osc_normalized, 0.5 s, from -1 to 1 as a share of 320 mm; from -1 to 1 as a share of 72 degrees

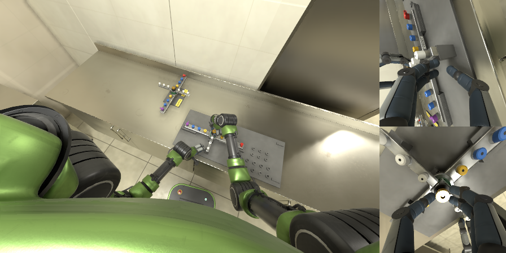R 539 -43 104, -3 -4 -100, -73 -68 5, 25, tips 0 -23 145, 12 21 146, -12 18 146. L 405 16 65, 56 -55 -62, -44 43 -79, 13, tips 0 16 145, 12 -14 146, -12 -14 146. Base. Camera 95 16 941, 46 12 -88, 24 -97 0

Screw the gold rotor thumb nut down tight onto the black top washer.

[-0.005, 0.000, -0.004, 0.004, 0.005, 0.816, 0.70, 0.000, 0.015, 0.000, 0.000, -0.016, 0.002, 0.000, -0.006, 0.000, 0.000, 0.000, 0.000, 0.000, 0.000, 0.000, 0.79, 0.000, 0.000, 0.000, 0.000, 0.000, 0.000, 0.000, 0.000, 0.000, 0.000, 0.000, 0.000]
